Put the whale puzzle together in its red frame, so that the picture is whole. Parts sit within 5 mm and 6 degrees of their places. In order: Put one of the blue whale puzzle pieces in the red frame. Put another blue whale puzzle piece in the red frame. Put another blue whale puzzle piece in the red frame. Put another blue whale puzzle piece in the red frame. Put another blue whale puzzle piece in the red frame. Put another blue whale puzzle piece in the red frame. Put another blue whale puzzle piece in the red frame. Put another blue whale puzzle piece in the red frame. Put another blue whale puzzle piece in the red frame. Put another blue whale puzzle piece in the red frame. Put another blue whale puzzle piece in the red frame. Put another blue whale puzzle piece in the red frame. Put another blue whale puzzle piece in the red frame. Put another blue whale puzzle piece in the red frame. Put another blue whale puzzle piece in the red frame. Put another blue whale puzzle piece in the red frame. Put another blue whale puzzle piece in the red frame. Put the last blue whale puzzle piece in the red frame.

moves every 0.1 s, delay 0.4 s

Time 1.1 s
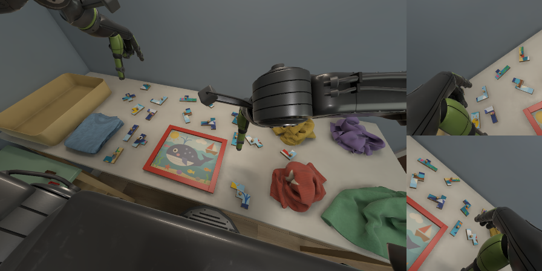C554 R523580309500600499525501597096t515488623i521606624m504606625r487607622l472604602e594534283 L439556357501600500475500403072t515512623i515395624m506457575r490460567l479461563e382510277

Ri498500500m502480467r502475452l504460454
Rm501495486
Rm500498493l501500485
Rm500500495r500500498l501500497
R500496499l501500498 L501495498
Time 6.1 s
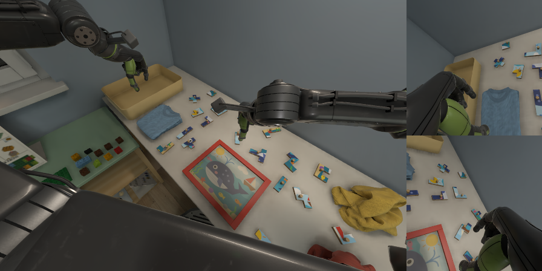C555 R527594320500600499511501599035t515512624i515581625m506543574r490540566l478539560e600541280 L440574362501600500477500403032t515488624i515424625m506457574r490460566l478461560e382512281

R508520518501493501500t500503500e505510496 L501528506t500498500i500502500m500500501
R508521518501493501500t500501500l501500499 L501528506501498500500t500498500i500503500m500499500
R509520518501494500500t500502499i500497499m500500499r500501499l501500498 L501528506i500502499m500500499r500500498l500500498
R509521517501494500500t500502500i500498500m500501500r500501500l500500499 L501529506t500499500i500501500m500499500r500500501l500500501
R508521518501493501500t500502500i500497500m500500499r500500499l500500499 L501529506500499500500t499499500i499499500m500500501r500500501l500500501
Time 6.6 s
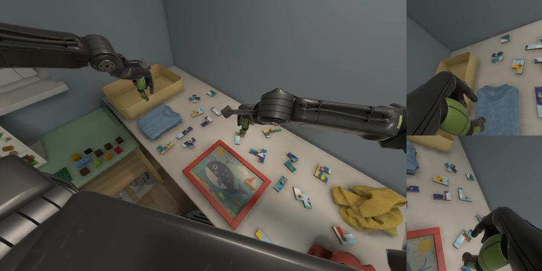C555 R532605330501600499497501600018t515523624i515569625m506543574r490540566l478539560e604550277 L440591365500600499479499402017t515477624i516432625m506457573r490460566l479461560e385514288

R508521518500493501500t500502500m500500498r500500498l500500499 L502528505500498500500t500499500l500500501
R509520518500493500500t500502500m500500501r500500501l501500500 L502528506
R508520518501493500500t499500500i500502500l500500501 L501528505501499500500t500499500
R508521518501493500500t500499500e496507503 L500528505
R508521518501494500500t500499500l500500501e495506504 L501526504501499500500
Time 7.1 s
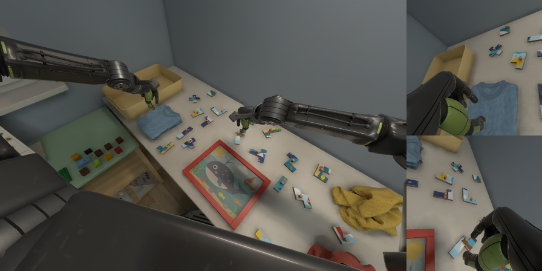C555 R536618340500600500485500599014t515526624i515566625m506544573r490540565l478539559e605556276 L441607369500600500481500402015t515475624i515433625m506456574r490460566l479461560e389519297

R508520518501494501500 L501522502
R507522516501494501500 L501513500
R508523514501494500500
R506523510
R503521505500498500500
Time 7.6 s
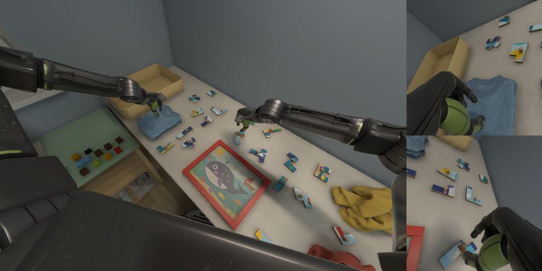C555 R540629351500600500472500596014t515526624i516567625m506544574r490540566l478539560e603560277 L441622372500600500483500401014t515474624i515433625m506456574r490460566l478461560e392528304

R501512501
hold
hold
hold
R501499499
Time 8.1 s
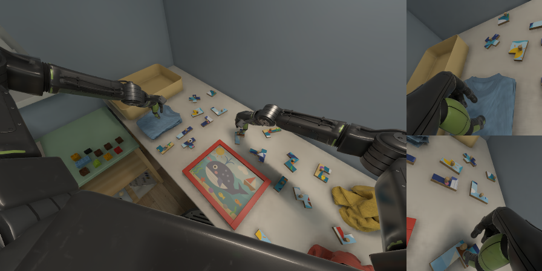C555 R542642356500600499465500594014t515526624i516567625m506544574r490540566l479539560e599566279 L441624372500600500483500401014t515474624i515433625m506456574r490460566l478461560e392530305

hold
L501498499
L501497498
hold
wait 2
R500504499t500505500i500496500 L501498500
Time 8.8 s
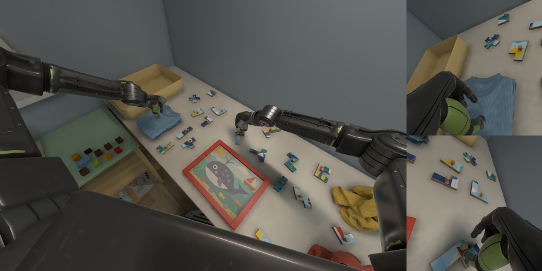C555 R543642356500600500465500594014t515526624i516567625m506544574r490540566l479539560e599567279 L441624372500600500483500401014t515474624i515433625m506456574r490460566l478461560e392530305

R499509498499499499500 L502498500
R499512498i500496500
R501511499500500500500t500504500i500495500
R501507498t500503500i500495500
Rt500503500i500495500
Rt500504500i501495500
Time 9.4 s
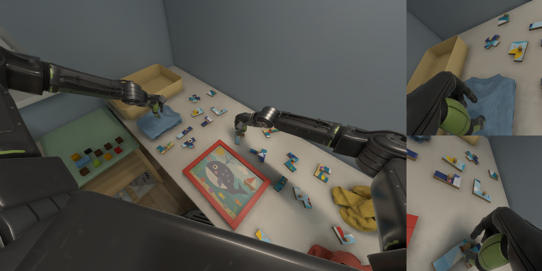C555 R542645356501600499464501593009t515530624i516564625m506544574r490540566l479539560e598568279 L442624373500600500483500401014t515474624i515433625m506456574r490460566l478461560e393530305

R501496499t500504500i501495500
R501484499t499500500i500499500e502489501
R500471499t500502499i500497499m500500499r500500499l500500499e505483500
R500466495500496500500m500500498r500500498l500500498e508480498
R501469489500491500500t501505499i501495499m500500497r500500497e511481495
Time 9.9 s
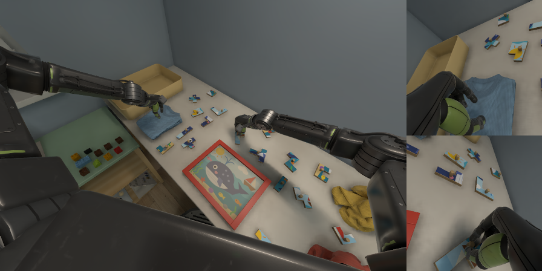C555 R542647356501600499464501593002t515534624i516558626m506544574r490540566l479539560e597570280 L442624372500600500483500401014t515474624i515433625m506456574r490460566l478461560e393530305

R502479480501481500500m500500497l501501498e516485488
R503490470500472500500i500496499r500500498
R504496465500468500500 L501498499
R503499464500466500500l500500499
R503500464500465501500
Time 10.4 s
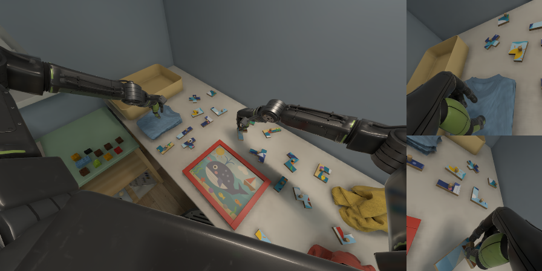C555 R542634353501600500455501590001t515534624i516557626m506544572r490540564l478539558e601562278 L442624372500600500483500401014t515474624i515433625m506456574r490460566l478461560e393530305

R503500463500465501500
R503499463500465501500
R502500464500464500500e504507493
R502500464500464500500e501504498
R503500463499465500500e500504499
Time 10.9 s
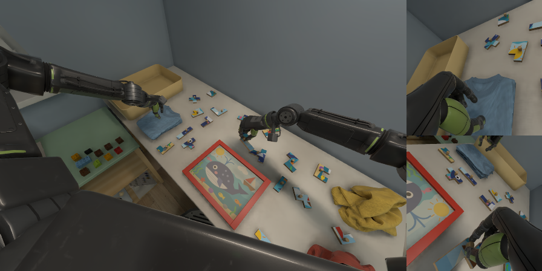C555 R544633335500600500412500548001t515534625i516557626m506544571r490540563l479540556e609562269 L442624373500600500483500401014t515474624i515433625m506456574r490460566l478461560e393530305

R503500463499465500500e499504500
R503500463499465500500e498502502
R503500464499465500500e497501504
R503500464499465499500e496501505
R503501463500465499500e496500505
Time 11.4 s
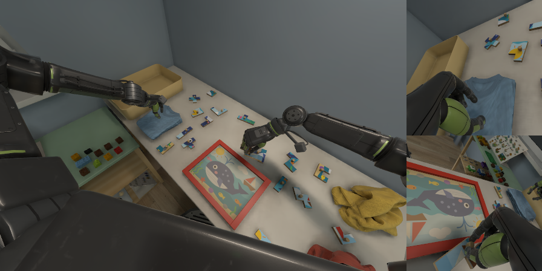C555 R545632316499600500401499485001t515534625i516557626m506544571r490540563l479540556e612565265 L442624373500600500483500401014t515474624i515433625m506456574r490460566l478461560e393530305

R502501463499465499500e496498506
R503501464499466499500
R503502466499467500500
R502507472499474500500
R501511480499482499500
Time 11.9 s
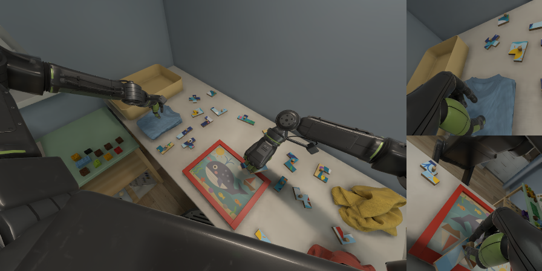C555 R546632297499600499430499428001t515534625i516557626m506544571r490540563l478540556e611566266 L442624373500600500483500401014t515474624i515433625m506456574r490460566l478461560e393530305

R501508490500491499500
R501502497500497500500
hold
R500499499
hold
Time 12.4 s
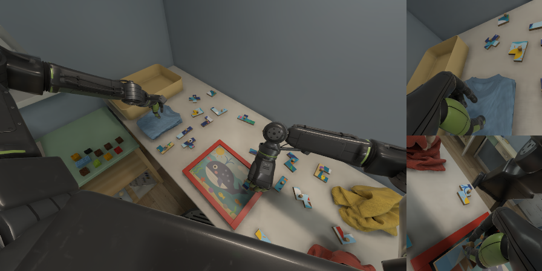C554 R547636283500600497471498404001t515534625i516557626m506544571r490540563l479540556e609567269 L442624373500600500483500401014t515474624i515433625m506456574r490460566l478461560e393530306

hold
R501499498
hold
hold
hold
R500504498501500502500
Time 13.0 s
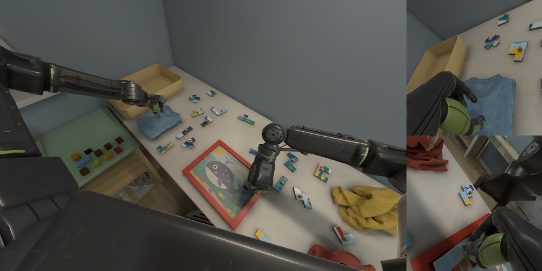C555 R547636283500600497472498404001t515534625i516557626m506544571r490540563l478540556e609567269 L442624373500600500483500401014t515474624i515433625m506456574r490460566l478461560e393530306

R500510498502500504500
R500513498
R501512499
R501507499e499500501
hold
R500499500501500501500
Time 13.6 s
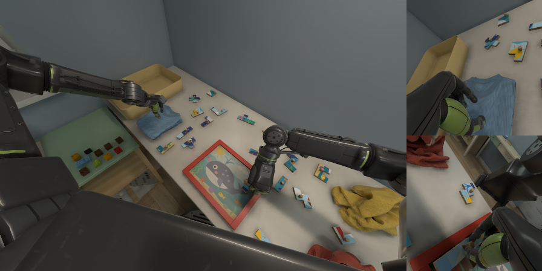C555 R547639282497600499472498404001t515534625i516557626m506544571r490540563l478540556e610569268 L442624373500600500483500401014t515474624i515433625m506456574r490460566l478461560e393530305

hold
hold
R500499498
hold
R500503498
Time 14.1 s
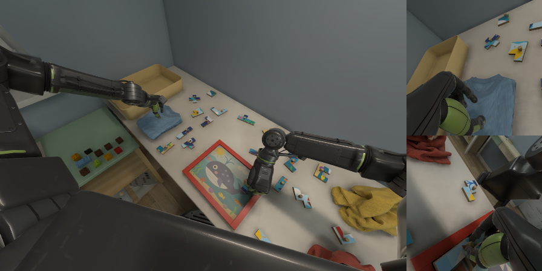C555 R547642283496600500472498404001t515534625i516557626m506544571r490540563l478540556e609570267 L442624373500600500483500401014t515474624i515433625m506456574r490460566l478461560e393530306

R501506499
R501507499
R501506499
hold
hold
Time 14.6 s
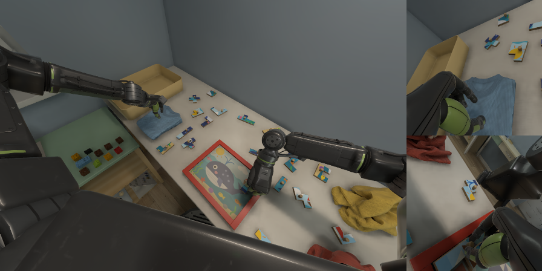C555 R547643282496600500472498404001t515534625i516557626m506544571r490540563l478540556e609570267 L442624373500600500483500401014t515474624i515433625m506456574r490460566l478461560e393530306

hold
L500498499
L496497499500499501500
L490494499500499502500
L483491498501499503500
L477488498502499504500
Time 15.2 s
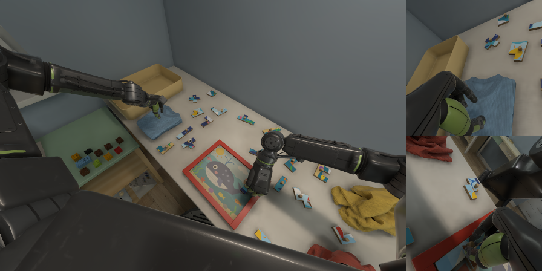C555 R547645282496600500472498404001t515534625i516557626m506544571r490540563l479540556e609571267 L442624373500600500483500401014t515474624i515433625m506456574r490460566l478461560e393530306

L471487496502498505500e484498483
L467486493501498505500e481500479
L466486490500498505500e480500476
L466488487499499505500e480502475
L468490484499500504500e479505472
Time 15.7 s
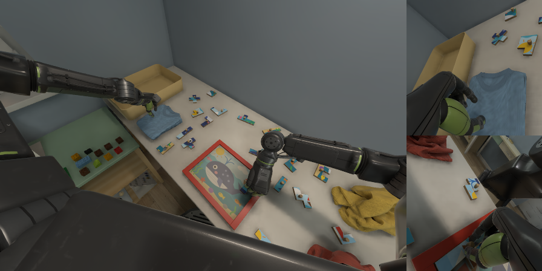C555 R547645282496600500472498404001t515534625i516557626m506544571r490540563l478540556e609571267 L433620373495600502485501401014t515474624i515433625m506456574r490460566l478461560e389529302

L472494480498501503500e479510471
L479498478497502502500e480517472
L487501477496504501500e482521474
L496504477495506500500e484525476
L506507477495508498500e488529481
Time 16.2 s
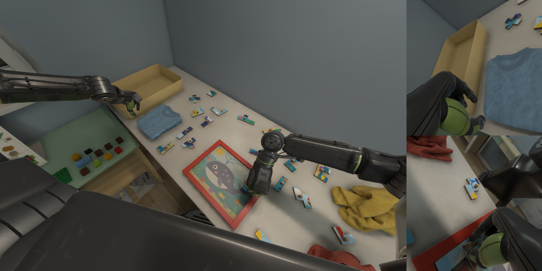C554 R547645282496600500472498404001t515534625i516557626m506544571r490540563l478540556e609571267 L414615367487599502487500401014t515474624i515433625m506456574r490460566l478461560e378530288

L515508479495511497500e491532485
L524507481496514496500e495534490
Re500501500 L531506483497516496500e498536494
L537504485498517495500e501535499
R501500499 L543501487499519495500
